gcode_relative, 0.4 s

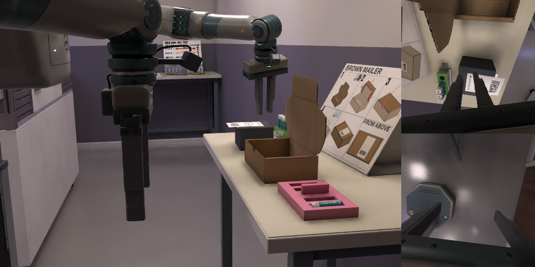R 322 -411 127, 0 0 -100, 0 -100 0, 128. L 667 328 134, 5 29 -95, -96 -24 -13, 24. Base. Camera 375 -1050 350, 6 98 -20, 100 -7 -2

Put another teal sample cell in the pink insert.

T2 G91 G1 X48.7 Y79.8 Z-6.4 A4.4 B4.5 C-12.8 S23.9
